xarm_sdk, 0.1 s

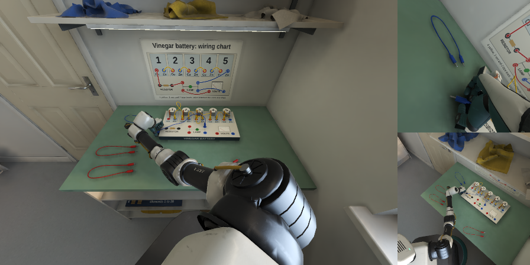R 628 -362 867, -12 -13 -98, 75 -66 0, 12, tips 18 28 107, 17 66 108, 6 44 74, -10 40 66, -22 39 60. Base. Head -50 45. Camera 54 -66 1483, 44 -54 -72, -77 -64 1
arm.set_servo_cartesian([627.6, -362.4, 866.9, -179.7, 10.1, 48.6])
arm.set_gripper_position(106)
arm.move_thumb(17.6, 28.0, 106.7)
arm.move_index(17.3, 66.3, 107.6)
arm.move_middle(6.4, 43.7, 73.8)
arm.move_ring(-9.8, 40.2, 65.8)
arm.move_little(-21.5, 38.8, 59.5)
base.move(0.0, 0.0, 0.0)
head.move(-50.5, 45.0)

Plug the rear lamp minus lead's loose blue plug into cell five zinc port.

arm.set_servo_cartesian([627.3, -363.3, 861.8, -179.8, 10.1, 48.6])
arm.move_thumb(17.0, 28.0, 106.5)
arm.move_index(17.2, 66.3, 107.5)
arm.move_middle(6.3, 44.0, 73.7)
arm.move_ring(-9.8, 40.3, 65.7)
arm.move_little(-21.3, 38.8, 59.5)
